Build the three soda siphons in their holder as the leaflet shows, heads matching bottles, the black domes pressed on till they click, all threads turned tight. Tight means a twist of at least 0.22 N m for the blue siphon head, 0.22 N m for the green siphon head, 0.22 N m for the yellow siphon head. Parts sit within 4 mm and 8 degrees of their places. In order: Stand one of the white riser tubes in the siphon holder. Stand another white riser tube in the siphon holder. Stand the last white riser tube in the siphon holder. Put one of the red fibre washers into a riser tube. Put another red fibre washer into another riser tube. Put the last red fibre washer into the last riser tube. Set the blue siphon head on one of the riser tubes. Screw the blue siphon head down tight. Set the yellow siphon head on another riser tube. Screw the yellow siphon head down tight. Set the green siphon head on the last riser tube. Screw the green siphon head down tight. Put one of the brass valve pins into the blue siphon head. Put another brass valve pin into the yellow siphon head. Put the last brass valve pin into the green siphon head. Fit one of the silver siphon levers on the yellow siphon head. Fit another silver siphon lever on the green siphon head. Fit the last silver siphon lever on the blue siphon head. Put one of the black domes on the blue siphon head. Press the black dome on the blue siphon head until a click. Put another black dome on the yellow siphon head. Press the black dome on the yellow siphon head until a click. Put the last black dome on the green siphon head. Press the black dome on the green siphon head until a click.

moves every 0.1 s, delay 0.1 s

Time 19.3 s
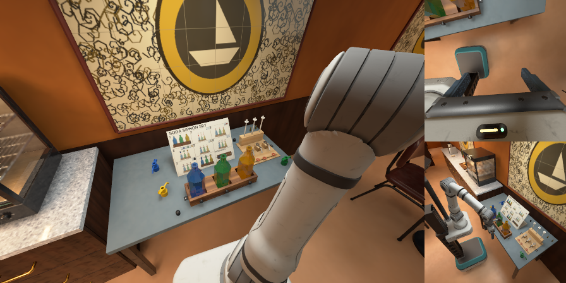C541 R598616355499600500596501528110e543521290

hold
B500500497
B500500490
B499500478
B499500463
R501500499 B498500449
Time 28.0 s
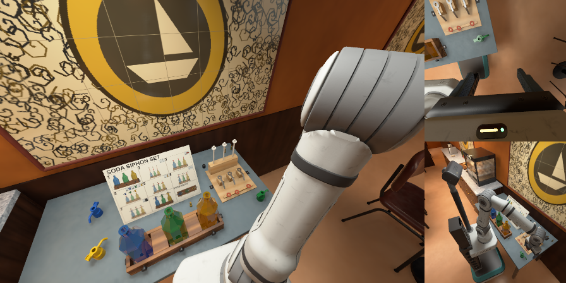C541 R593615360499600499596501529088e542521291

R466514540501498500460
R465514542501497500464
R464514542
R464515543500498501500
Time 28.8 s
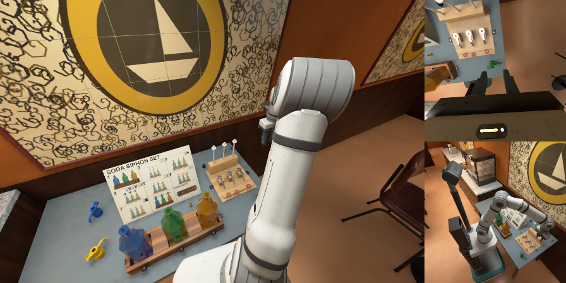C541 R564627394500600499593500536034e540529314

R464515542501498501500
R465515542501497500500
R465514541501497500500
R466514540500498500500
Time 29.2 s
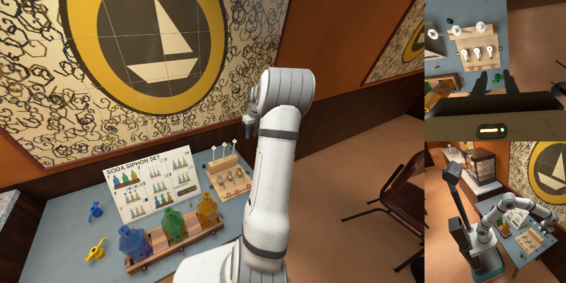C541 R549633412500600500592500539034e536536328

R469514536500498501500
R476516529501498501500
R483519521501498500500
R490519512
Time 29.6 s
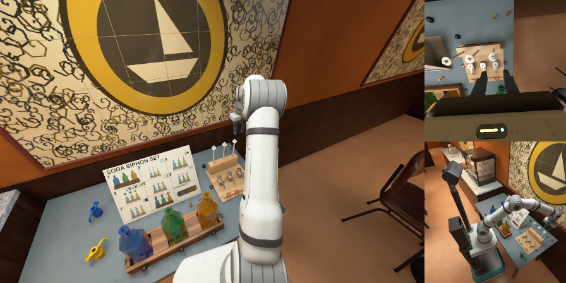C541 R536639427500600499591501542034e531546340

R496518505
R500511501
R500504500
R500501499
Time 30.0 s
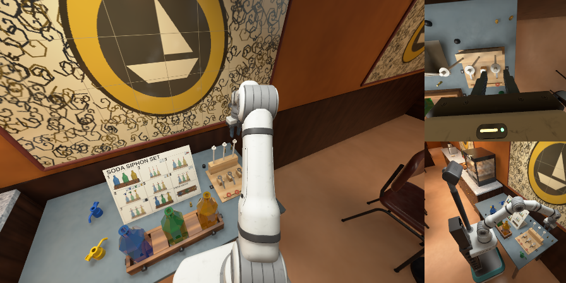C541 R533646430500600500590500543034e530551345

hold
hold
R500499500
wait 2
R501504499
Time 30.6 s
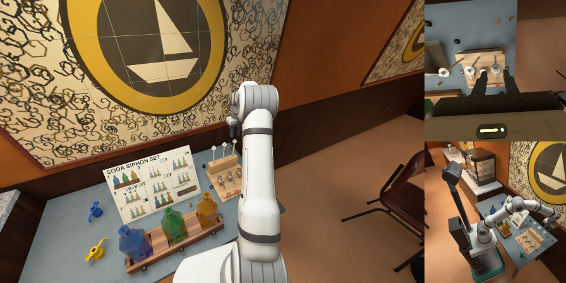C541 R533647430500600500590500543034e530550345

R501508498
R501514498
R501517498
R501517499
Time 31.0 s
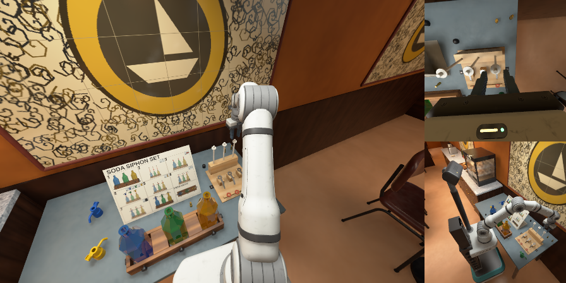C541 R533650430500600500590500543034e530551346

R501514500
R500508499
hold
R500500500
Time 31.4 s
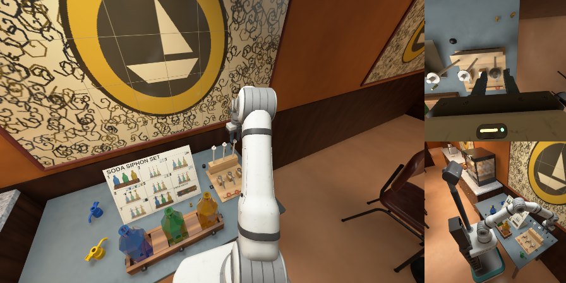C541 R534656429500600500590500543034e530553347

R500500500500500500473
R500500500
hold
hold
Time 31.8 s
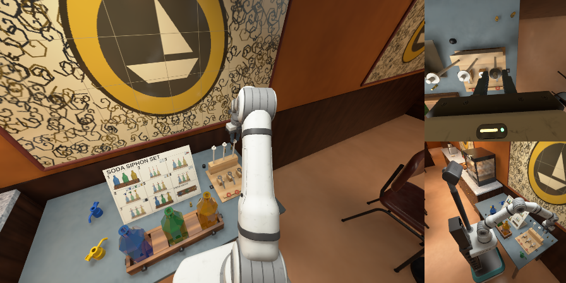C541 R534656429500600500590500543023e530553347

hold
hold
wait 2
R500493500
R500484500
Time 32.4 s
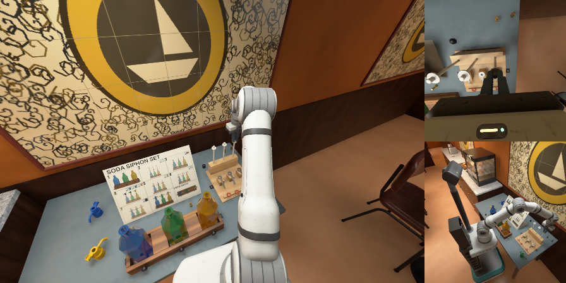C541 R534656429500600500590500543009e530553347

R500471500
R500461499
R499451497
R498446494
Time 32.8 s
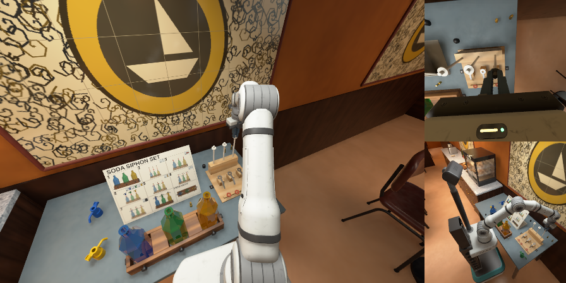C541 R533645429500600500590500543009e530549344

R497444491
R495445487
R493446483
R491447479
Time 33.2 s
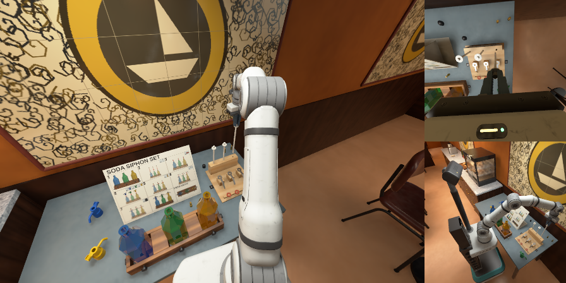C541 R532622426500600500590500543009e529541335

R490449476
R489452473
R487456468
R485461463
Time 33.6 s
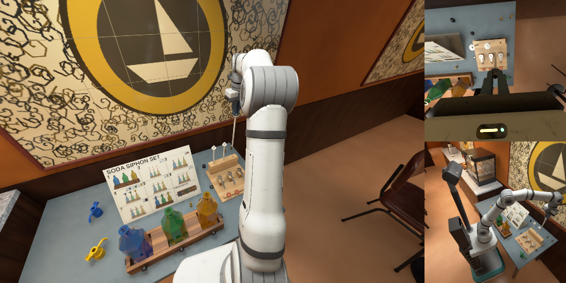C541 R528600416500600500590500543009e528533323

R482469457
R480478453
R479487450
R478493449
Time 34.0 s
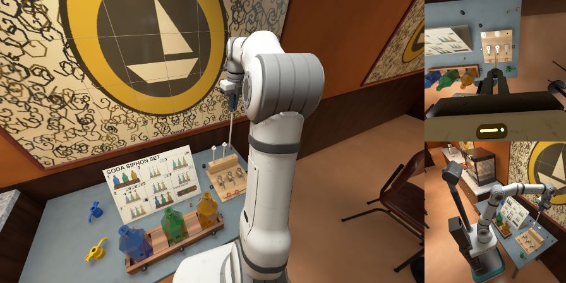C541 R522588401500600500590500543009e525524306

R478497448
R478499447
R478500447
R478500448
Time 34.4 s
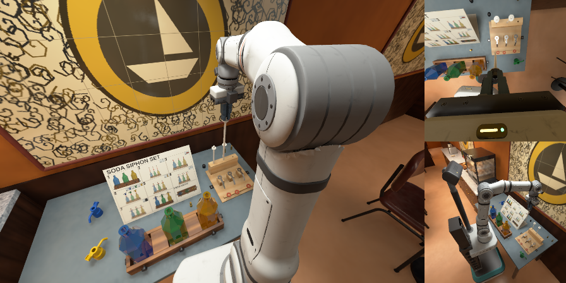C541 R512585377500600500590500543009e525519285

R478500448
R478499448
R479499451
R480500454
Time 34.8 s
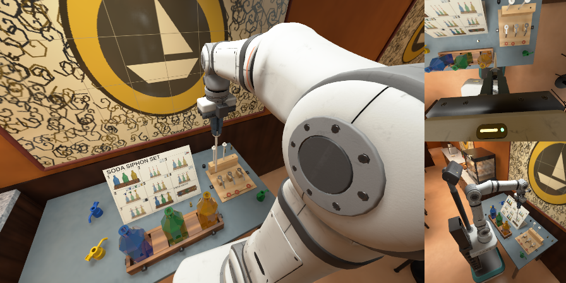C541 R503585355500600501590499543009e529519265

R483500462
R487501470
R491505481499501501500
R495508489
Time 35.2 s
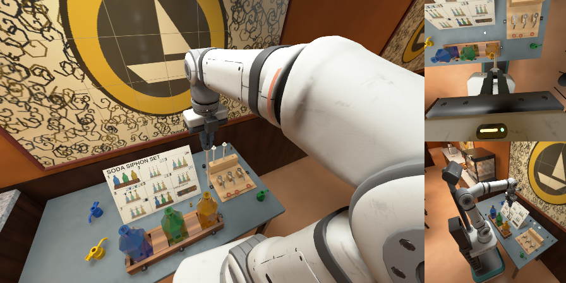C541 R496585339501600500590499543009e535520254

R498507496
R499504499
hold
hold
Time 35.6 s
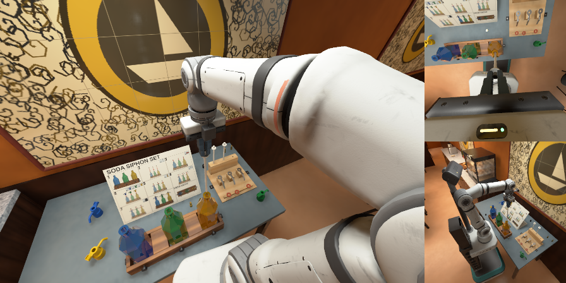C541 R494588335500600500591500542009e537521253

hold
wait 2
R501505498
R502510496
R501514496
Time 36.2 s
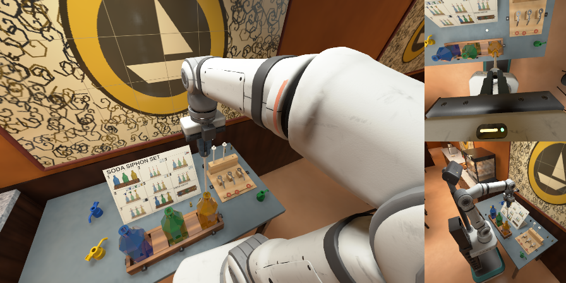C541 R494588335500600500591500543009e537521252

R500515498
R500518500
R500522501
R500531501
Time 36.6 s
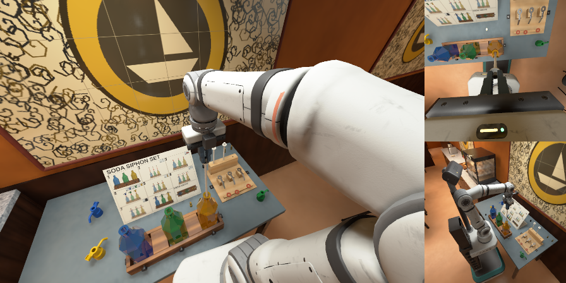C541 R495595334500600500591500542009e537521252

R500540501
R500546501
R500547500
R499548500
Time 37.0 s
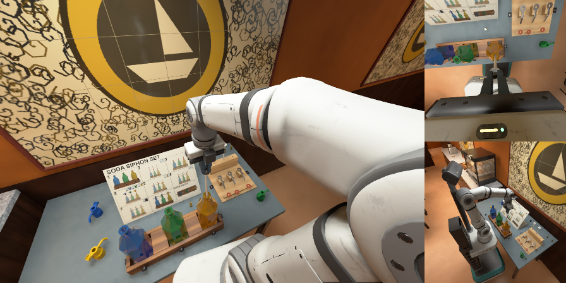C541 R495611334500600499591500542009e535520257

R499547501
R500542501
R500535500
R500527500
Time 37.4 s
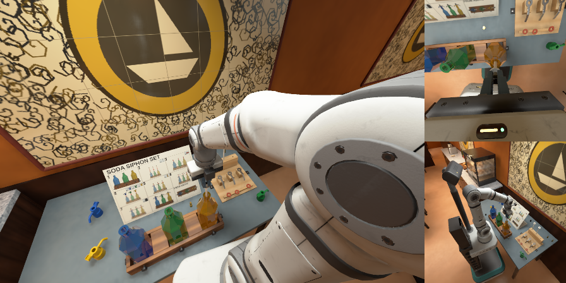C541 R495631334500600499591500542009e530519267

R500519500501499500500
R500510500
R500504500
R500501500
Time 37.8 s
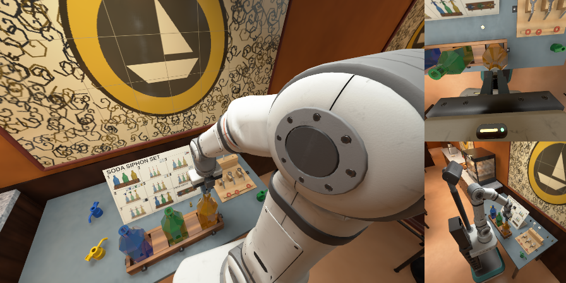C541 R495640334500600500590500543009e527518272

hold
hold
hold
hold
R500501500
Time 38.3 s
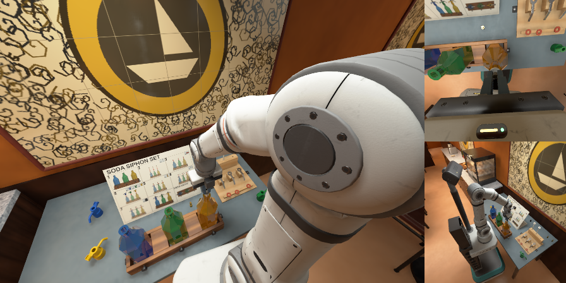C541 R495640334500600500590500543009e526518273

R501502499
R501503499
R501504500
R501505500
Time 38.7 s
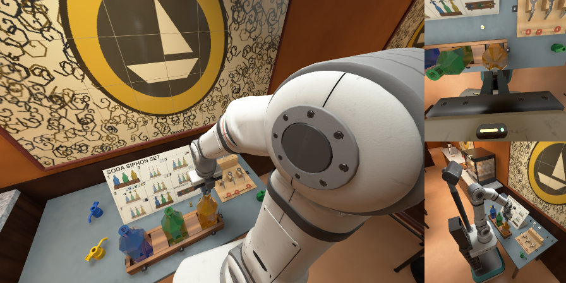C541 R495641334500600500590500543009e526518273

R500505500
R500505500
R500505500
R500505500
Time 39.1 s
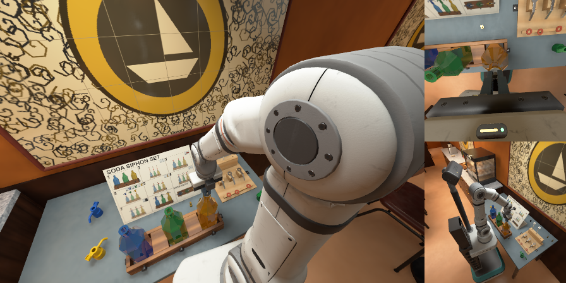C541 R495643334500600500590500543009e525518275

R500505500
R500505500
R500500500
hold
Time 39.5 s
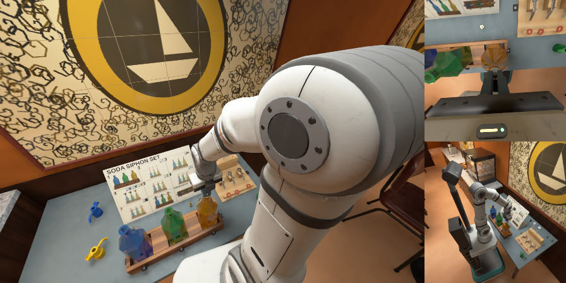C541 R495645334500600500590500543009e524519277

hold
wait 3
R500500500500500500515
hold
hold
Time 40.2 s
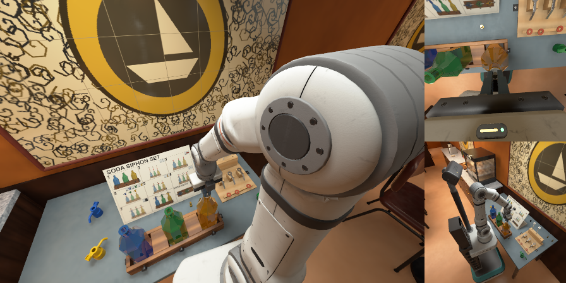C541 R495644334500600500590500543012e525519276

hold
R500499500
R500493500
R500486501500500500510
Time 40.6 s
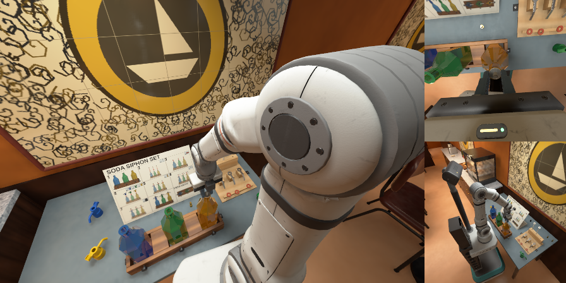C541 R495644334500600500590500543024e525519276

R501480504
R503478510
R506482520
R508487531
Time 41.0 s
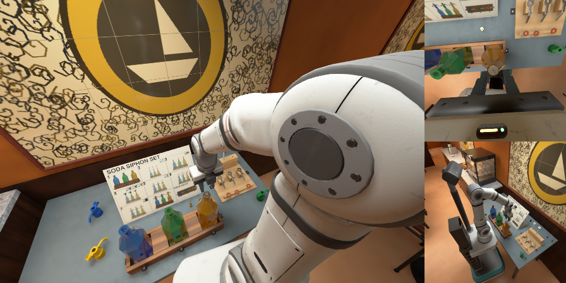C541 R496636337500600500590500543034e527518272

R511489541
R513489548
R514491551
R514494551
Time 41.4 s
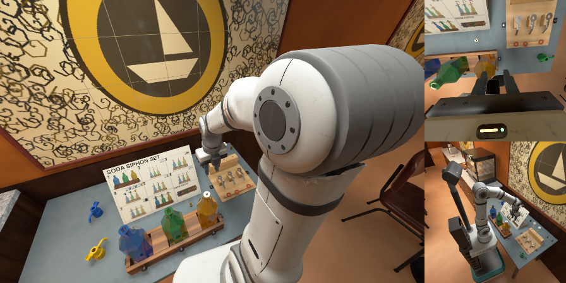C541 R500631355500600500590500543034e524519280

R514497552
R514499552
R514504552
R513507552
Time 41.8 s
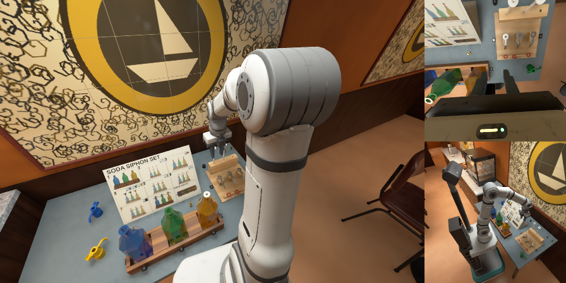C541 R506630377500600500590501543034e522522297

R513509552
R514511551
R514512550
R513511550
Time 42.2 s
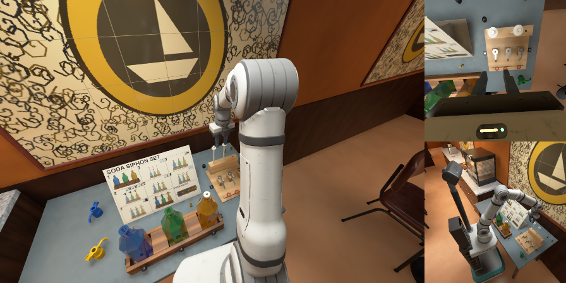C541 R512635398500600500590501543034e522529316

R512510547
R511511542
R508515532
R506518522
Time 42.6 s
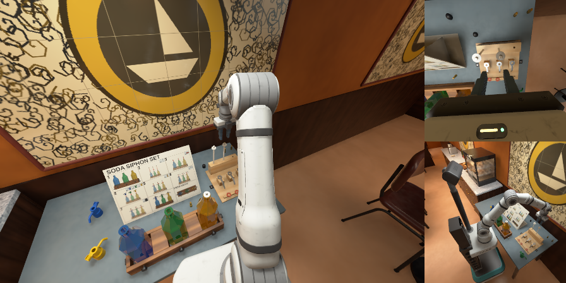C541 R517639417500600500590501543034e523539332

R503518512
R501516505
R500510501
R500505500
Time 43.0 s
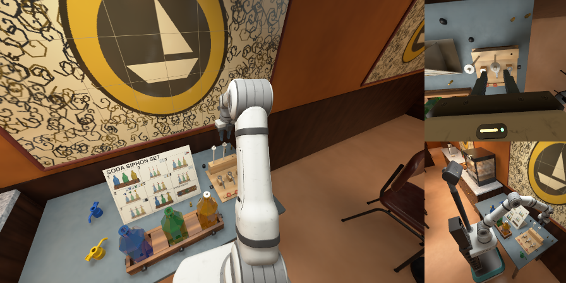C541 R518647422500600500590500543034e523545339

hold
hold
hold
R500506499
R500514499
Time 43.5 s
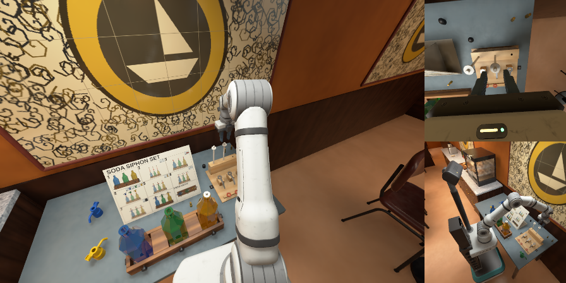C541 R518648422500600500590500543034e523545340

R500520500
R500520500
R500513499
hold
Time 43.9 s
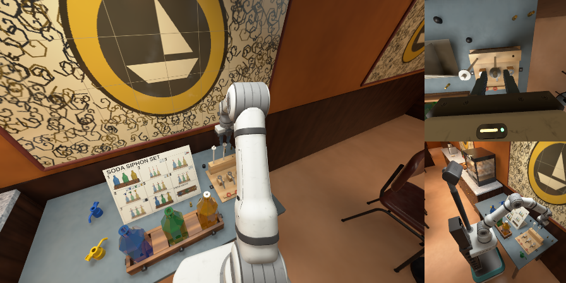C541 R518655422500600500590500543034e523548342

hold
R500499500500500500473
hold
R500500500
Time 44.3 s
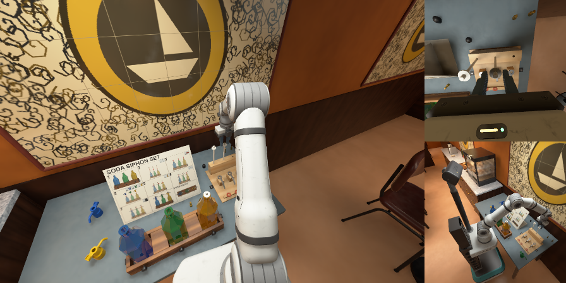C541 R518656422500600500590500543027e523548342

hold
hold
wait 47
R500493500
R500485500
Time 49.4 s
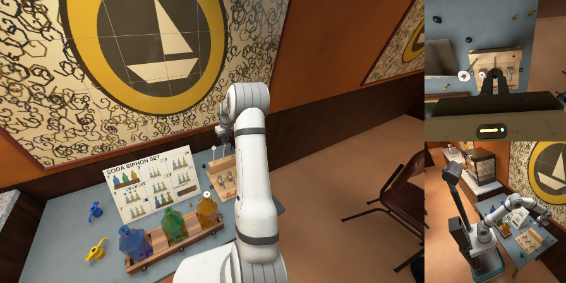C541 R518656422500600500590500543009e523548343

R500472499
R500463498
R500454497
R500448494
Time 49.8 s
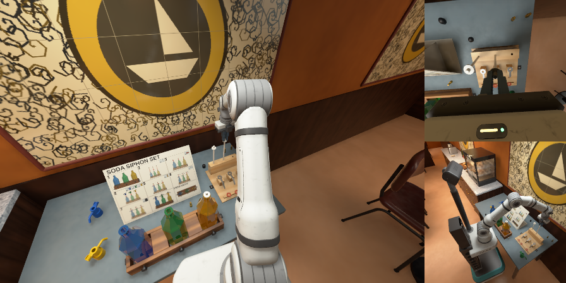C541 R518645422500600500590500543009e523544338

R499446488
R497447483
R496450477
R496452473
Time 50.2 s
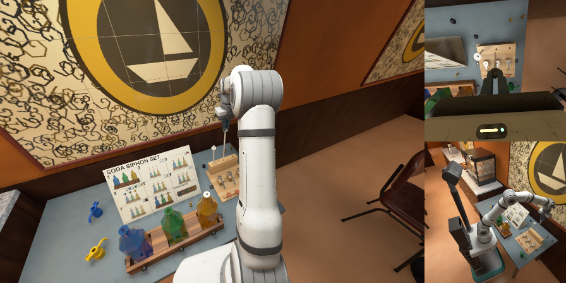C541 R517623417500600500590500543009e523536328

R497453470
R496454468
R494456467
R491458465
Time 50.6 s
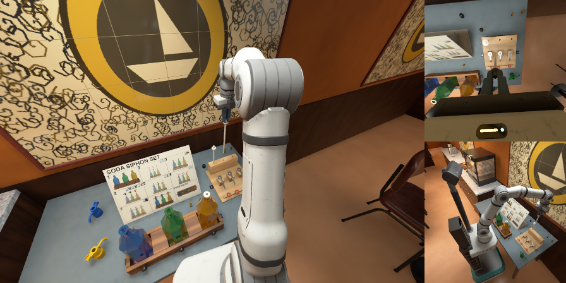C541 R516603405500600501590500543009e524528314

R487462463
R483465461
R478471460
R473476459
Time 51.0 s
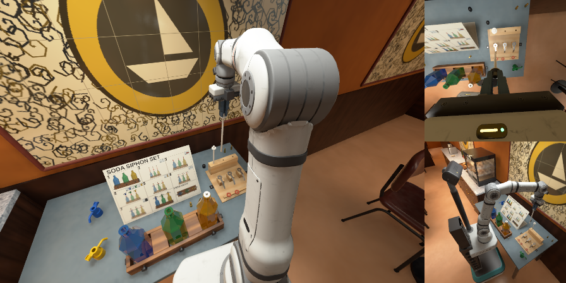C541 R510587390500600500590500543009e524522297

R468484459
R465490459
R463496460
R462499461
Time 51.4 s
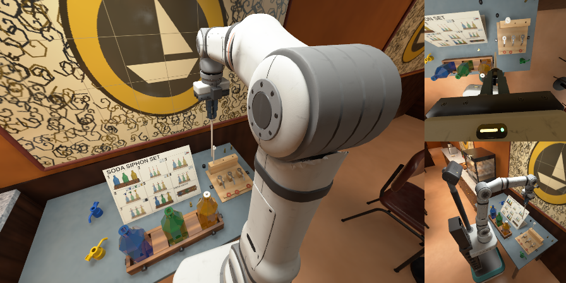C541 R498579372500600500590500543009e524519283

R461502461
R460504461
R459504462
R459504462
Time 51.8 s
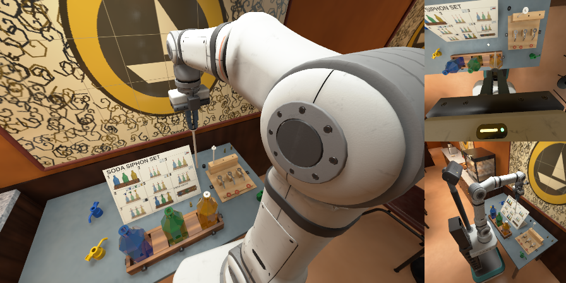C541 R482580356501600500590499543009e526518274

R460504462
R460503462
R459503462
R459504462
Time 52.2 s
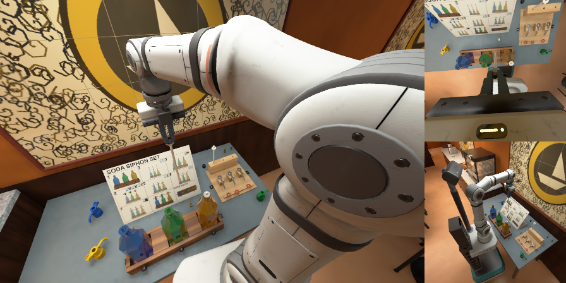C541 R465581339501600500590499543009e528518271

R459504462499501501500
R459504462
R458504462
R459504462
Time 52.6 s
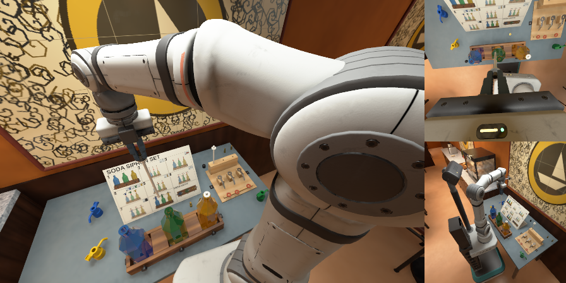C541 R448583323501600500591499542009e526518272

R461504464
R464503467
R469503472
R475504478
